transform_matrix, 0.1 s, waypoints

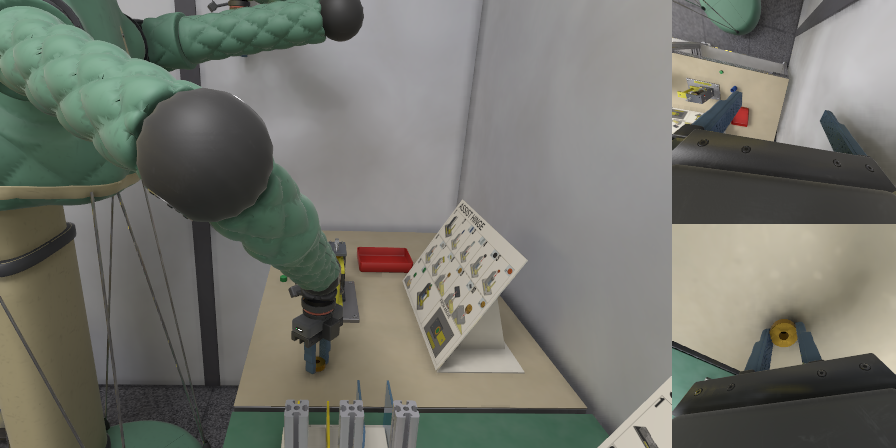R 582 -206 16, 0 0 -100, 63 77 0, 33. L 301 576 641, 0 0 -100, 0 100 0, 110. Base. Camera 586 -991 602, 3 94 -33, 100 -2 3
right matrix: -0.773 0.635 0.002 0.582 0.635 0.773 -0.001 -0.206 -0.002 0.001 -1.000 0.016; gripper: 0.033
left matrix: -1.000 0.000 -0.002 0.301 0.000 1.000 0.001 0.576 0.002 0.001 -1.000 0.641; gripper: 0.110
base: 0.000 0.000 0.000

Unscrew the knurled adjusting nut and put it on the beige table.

right matrix: -0.773 0.635 0.002 0.581 0.635 0.773 0.001 -0.207 -0.001 0.002 -1.000 0.015; gripper: 0.074
left matrix: -1.000 0.000 -0.001 0.301 0.000 1.000 0.001 0.575 0.001 0.001 -1.000 0.642
